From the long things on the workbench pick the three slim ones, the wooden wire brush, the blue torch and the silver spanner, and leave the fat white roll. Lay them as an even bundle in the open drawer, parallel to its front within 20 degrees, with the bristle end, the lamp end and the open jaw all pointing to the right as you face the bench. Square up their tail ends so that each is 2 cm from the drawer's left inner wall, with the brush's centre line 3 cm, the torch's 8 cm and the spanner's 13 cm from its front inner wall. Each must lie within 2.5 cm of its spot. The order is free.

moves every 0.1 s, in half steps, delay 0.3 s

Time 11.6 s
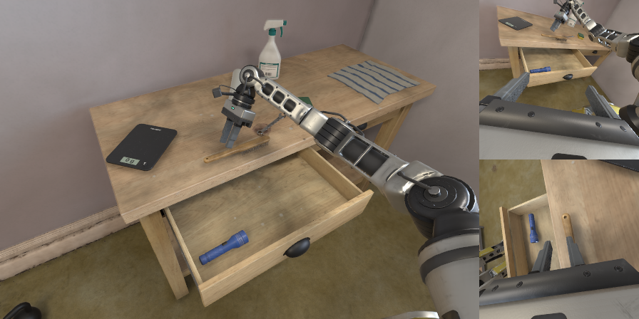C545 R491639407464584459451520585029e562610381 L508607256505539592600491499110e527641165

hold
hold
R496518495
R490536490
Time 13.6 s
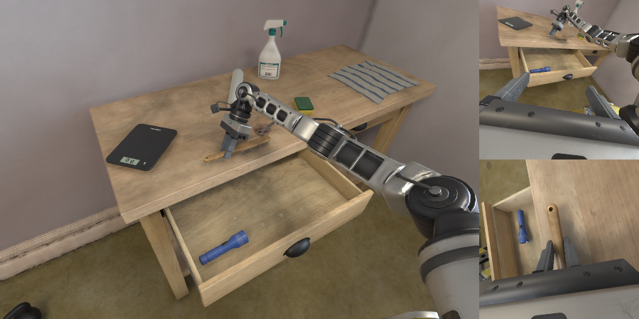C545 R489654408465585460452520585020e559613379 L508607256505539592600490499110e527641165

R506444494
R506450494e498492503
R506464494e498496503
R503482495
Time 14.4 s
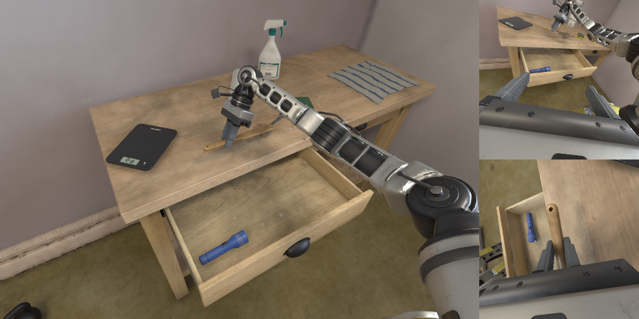C545 R491640406465585460452520585020e561611380 L508607256505539592600491499110e527641165

R501500459
R504500433
R506500413498498499500
R508504401
R508506394
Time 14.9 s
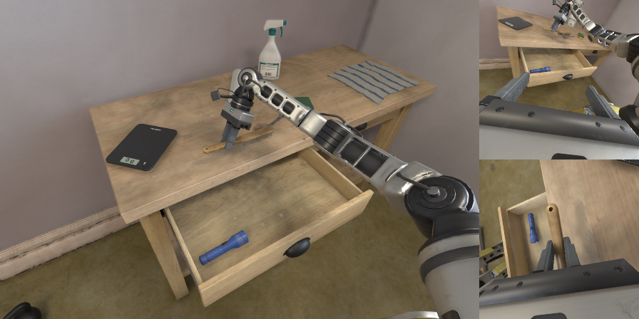C545 R490641402465585460452520586020e564613381 L508607256505539592600490499110e527641165

R506508393e536522498
R506510393e524522495
R505514395e516524493
R505518395
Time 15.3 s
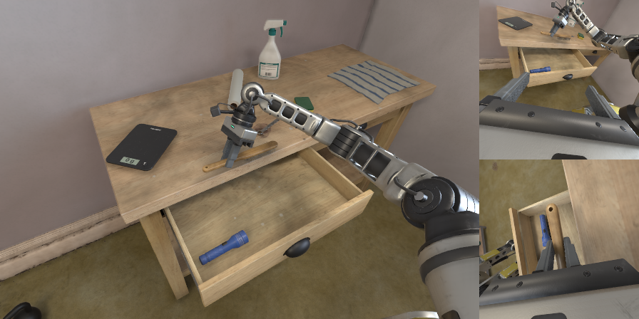C545 R492641382465585460452520585020e576618382 L508607256505539592600490499110e527641165

R504526396
R504534401
R504548408500498500500
R503560419
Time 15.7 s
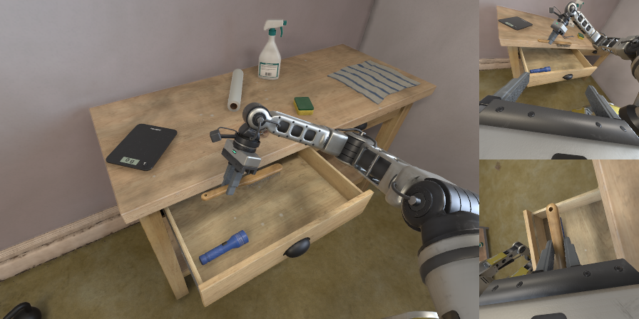C545 R493645359465585460452521585020e580623380 L508607256505539592600490499110e527641165

R501578443
R500590468e509542475
R500594488e514540476
R500588500
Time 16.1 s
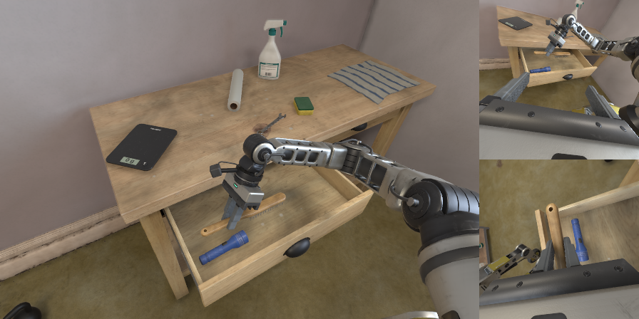C545 R494655339465585460451520585020e580629377 L508607256505539592600490499110e527641165

R500580504
R498570503
R500560500
R502552501
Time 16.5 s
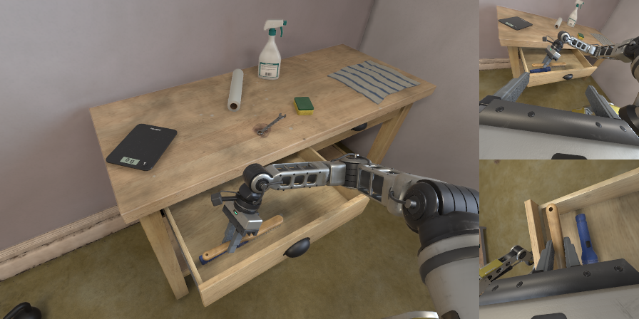C545 R493674335465584459451521585020e582637372 L508607256505539592600490499110e527641165

R503544499
R501534498
R501524498
R501516498500500500510
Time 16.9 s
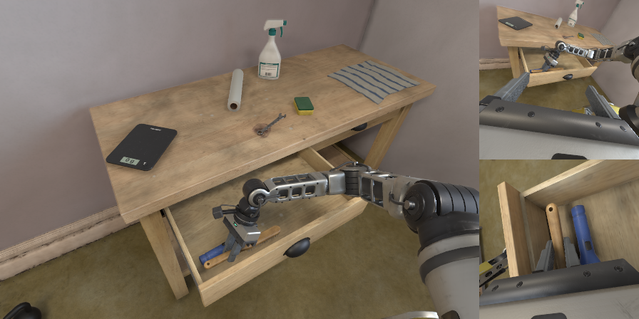C545 R493688335465585459451521585020e584641369 L508607256505539592600490499110e527641165

R501508498500500500508
hold
hold
hold
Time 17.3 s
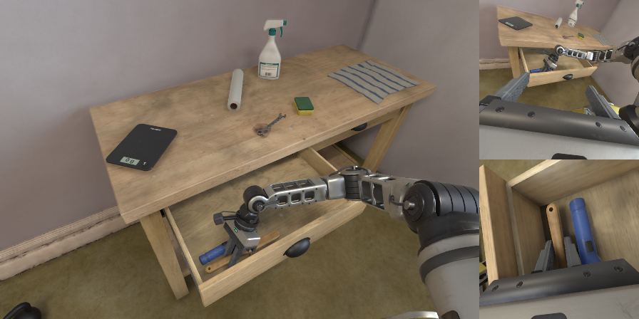C545 R494694335465584459451521585030e584643368 L508607256505539592600490499110e527641165

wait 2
R497478505
R495456509
R493430512
R492412514502500497508e484472521
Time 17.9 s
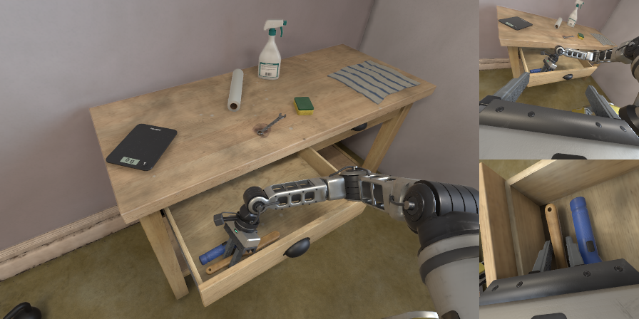C545 R494694335466585459451521585028e584643367 L508607256505539592600490499110e527641165

R492400518507496492500e469466521
R494396522513492489500e455462522
R499398534517490487500
R505406547518490485500
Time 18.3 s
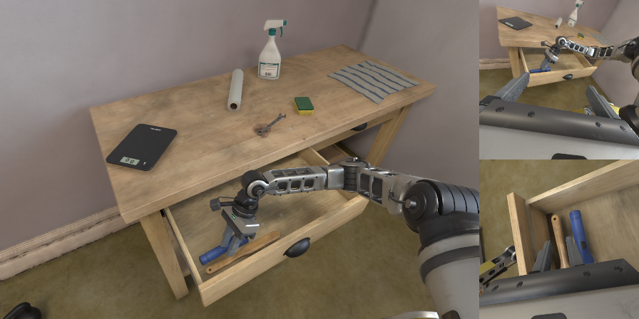C545 R492677338467586460451520585036e582639371 L508607256505539592600490499110e527641165

R512420567519490483500
R521436584519490483500
R529452595519490483500e499446522
R533464602521490484500e507438525
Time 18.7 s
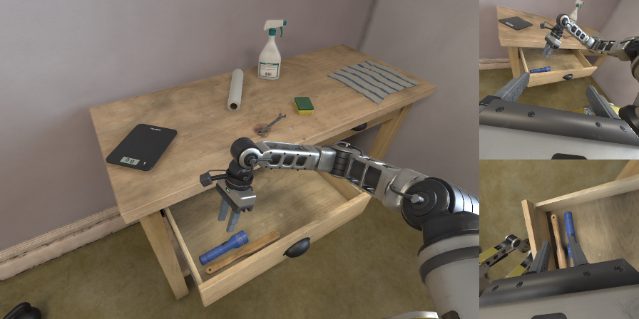C545 R492656346478593470447515583036e573629376 L508607256505539592600490499110e527641165

R536474606521490484500e518436524
R537482609518490485500e515448518
R537488609518490485500e512460511
R539492608521490484500e511468509
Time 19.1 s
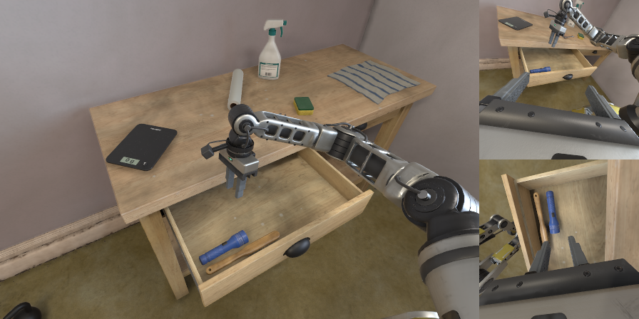C545 R499646367492598483442509581036e571617381 L508607256505539592600491499110e527641165

R540494611521490484500e506476506
R538496610521490484500
R538498610521490484500
R538498610521490484500
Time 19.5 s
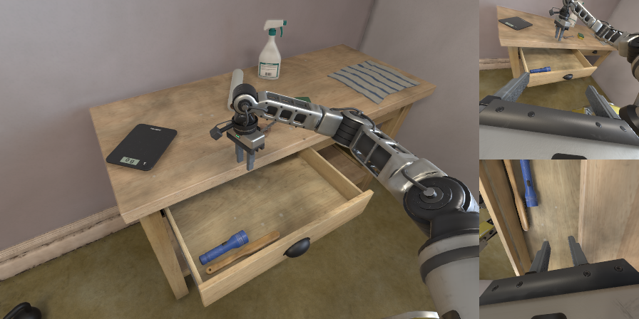C545 R507644391504600496437505578036e574607384 L508607256505539592600491499110e527641165

R537498609521490484500
R537500609521490484500
R534502609521490484500
R532504608521488484500
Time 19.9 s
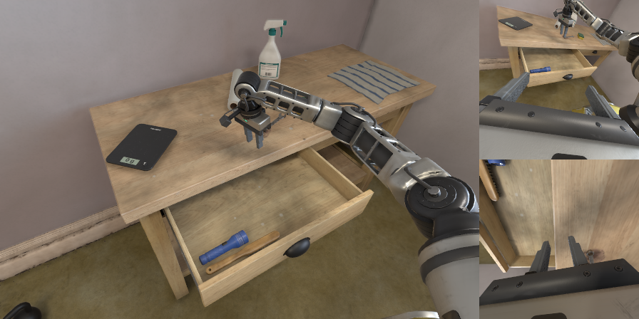C545 R516643414516598511432503573036e574605385 L508607256505539592600491499110e527641165

R527506601520490486500
R524508587516492488500
R517508567511494493500
R510508547506496497500
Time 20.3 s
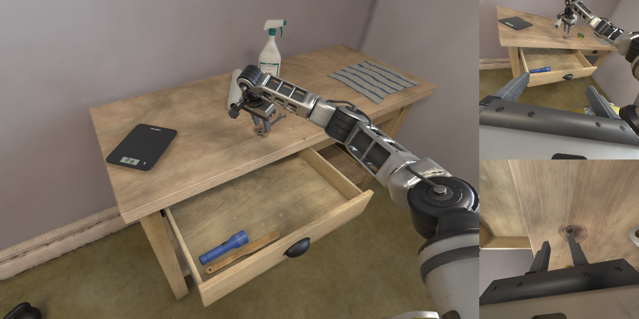C545 R524644437526593525427501568036e570604384 L508607256505539592600490499110e527641165

R502504524
hold
hold
R498502499
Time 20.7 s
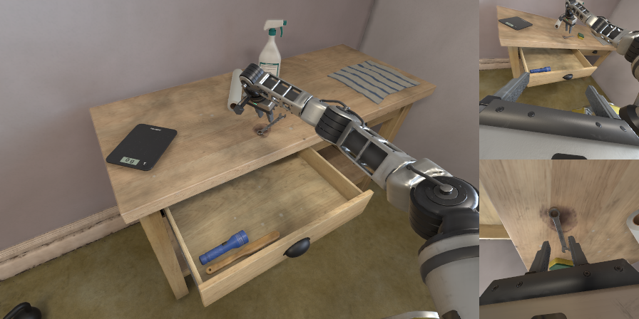C545 R528645450529590532425501566036e563603382 L508607256505539592600491499110e527641165

R500504500
R504518505
R507534511502498501500
R509544512
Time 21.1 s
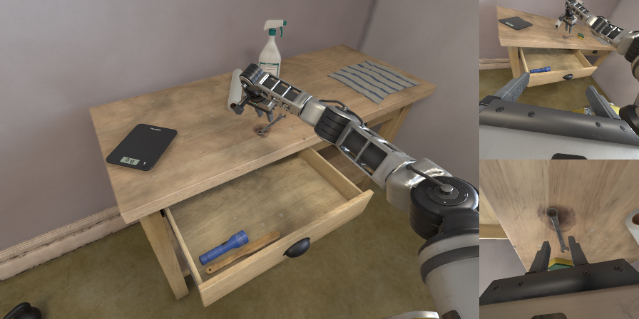C545 R527645451529590532425501566036e562602382 L508607256505539592600490499110e527641165

R508542509
R505536507
R504530505
R502520504
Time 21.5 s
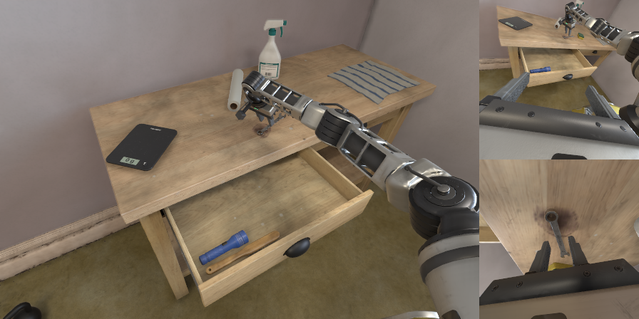C545 R529652453528590533424500565036e563605382 L508607256505539592600490499110e527641165

R502512504
hold
R500504500
hold
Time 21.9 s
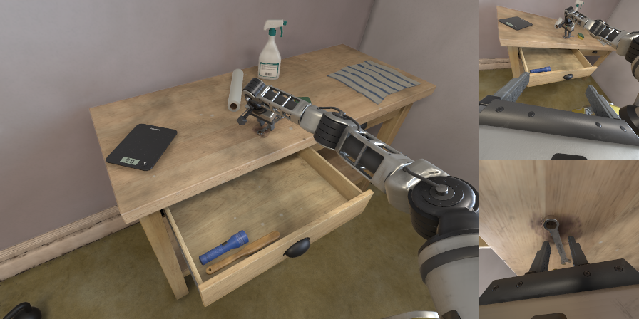C545 R530658454528590533424500565036e562607381 L508607256505539592600490499110e527641165

R500504500500500500464
hold
R499504502500500500500
hold
R499496502
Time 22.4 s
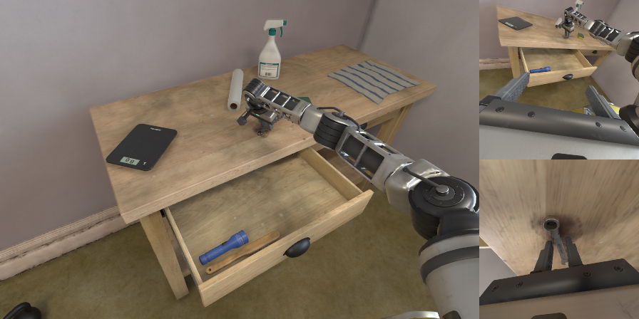C545 R530658453529590533424500565013e562607381 L508607256505539592600491499110e527641165

R500482500
R501462498
R503446495
R504446493
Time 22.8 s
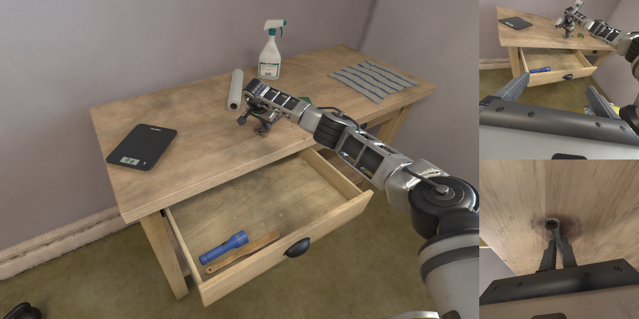C545 R530658454529590533424500565013e562607381 L508607256505539592600490499110e527641165

R505456491
R504472493
R502488497
hold
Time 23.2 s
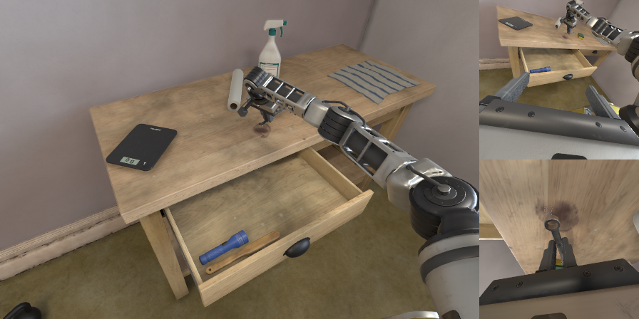C545 R531647453528590533424500565013e565603383 L508607256505539592600490499110e527641165

hold
R488500484500502500500
R477500464
R464500442500504500500
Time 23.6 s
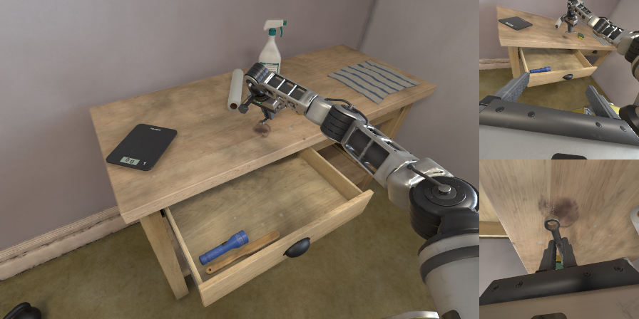C545 R531645452529590533424500565013e567602383 L508607256505539592600490499110e527641165

R457500427500508500500
R449502416500508500500
R445502411498508499500
R444504408498510499500
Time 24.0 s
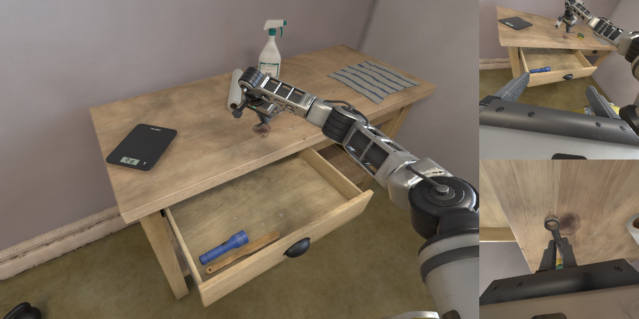C545 R525645443529590533426500567013e568603383 L508607256505539592600490499110e527641165

R444504408500510500500
R446506409500508500500e464510486
R445508411500508500500e460498486
R445508411500510500500e458486485
